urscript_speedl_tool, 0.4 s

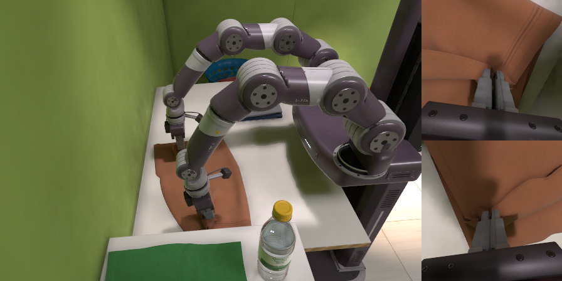R -155 730 838, 1 100 0, 9 0 -100, 4. L -46 731 520, 17 99 4, 22 0 -98, 8. Base. Camera 776, -3 65 76, 100 5 0

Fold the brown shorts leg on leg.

speedl(in_tool([-0.017, 0.000, 0.018, 0.00, 0.00, 0.00]), a=5) # right
rq_move(255) # right
speedl(in_tool([-0.014, -0.002, 0.009, 0.00, 0.00, 0.00]), a=5) # left
rq_move(237) # left
set_base([0.000, 0.000, 0.000])
